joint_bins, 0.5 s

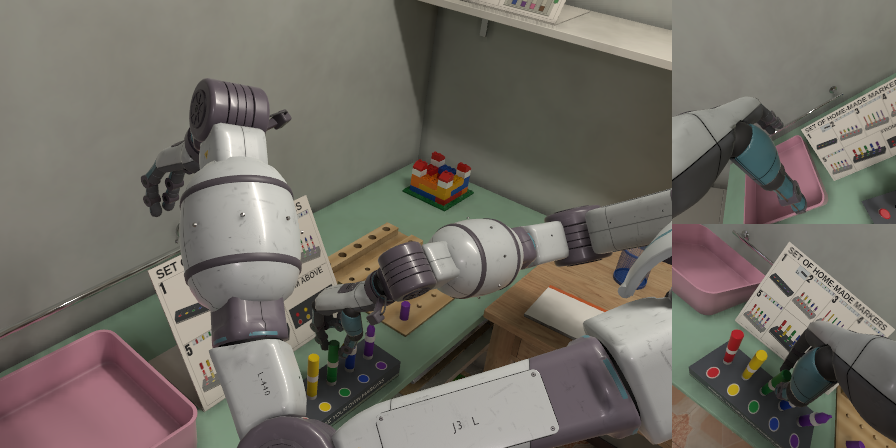R joints 58 21 -71 107 16 -84 66, 621 97 135, 1 1 -100, 99 12 2, 8, tips 19 39 153, 24 78 155, 9 56 78. L joints 67 44 -28 103 47 -96 29, 752 316 465, 0 0 -100, -100 0 0, 119, tips 22 14 152, 30 -130 154, 6 -130 154. Torso joints 541. Base. Camera 22 889 1050, 52 -67 -54, -77 -64 6

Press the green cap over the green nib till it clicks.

130 128 131 132 131 123 127 57 129 116 128 126 140 128 128 126 136 128 128 128 128 128 128 128 255 128 128 128 128 128 128 128 128 128 128 128 128 128
